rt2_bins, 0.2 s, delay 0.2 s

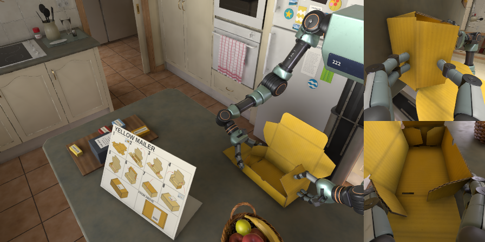R 517 -109 47, -5 88 -47, 100 5 -1, 126, tips 0 -90 137, 12 83 142, -12 78 144. L 511 120 87, 1 -83 -55, 0 -55 83, 52, tips 0 33 145, 12 -36 147, -12 -36 146. Base. Camera 1219 407 942, -41 -66 -63, -83 56 -4

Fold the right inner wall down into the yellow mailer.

0 128 128 128 128 128 128 9 128 131 129 128 123 129 128 124 129 128 128 128 128 128 128 187 128 128 128 128 128 128 128 128 128 128 128 128
